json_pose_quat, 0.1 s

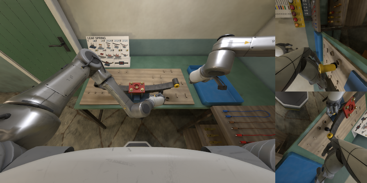R 497 -395 274, 33 -77 -54, 34 64 -69, 26, tips 15 22 122, 17 80 123, 7 47 80, -11 44 71. L 480 -136 129, 84 -4 -53, 4 100 -1, 15, tips 16 -29 122, 18 -73 123, 7 -48 68, -11 -46 61. Base. Head 0 55. Camera 128 -3 692, 57 0 -82, 0 -100 0
{"right": {"position": [0.497, -0.395, 0.274], "rotation": [0.230, 0.082, 0.875, -0.419], "gripper": 0.026, "thumb": [0.015, 0.022, 0.122], "index": [0.017, 0.080, 0.123], "middle": [0.007, 0.047, 0.080], "ring": [-0.011, 0.044, 0.071]}, "left": {"position": [0.480, -0.136, 0.129], "rotation": [0.482, 0.013, 0.876, -0.013], "gripper": 0.015, "thumb": [0.016, -0.029, 0.122], "index": [0.018, -0.073, 0.123], "middle": [0.007, -0.048, 0.068], "ring": [-0.011, -0.046, 0.061]}, "base": [0.000, 0.000, 0.000], "head": [-0.001, 0.959]}

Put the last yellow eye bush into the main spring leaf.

{"right": {"position": [0.498, -0.395, 0.273], "rotation": [0.231, 0.081, 0.874, -0.419], "thumb": [0.015, 0.021, 0.122], "index": [0.017, 0.081, 0.123]}, "left": {"position": [0.463, -0.100, 0.147], "rotation": [0.538, 0.034, 0.842, -0.003], "gripper": 0.000, "thumb": [0.017, -0.046, 0.116], "index": [0.020, -0.057, 0.116], "middle": [0.007, -0.048, 0.067], "ring": [-0.011, -0.047, 0.060]}}
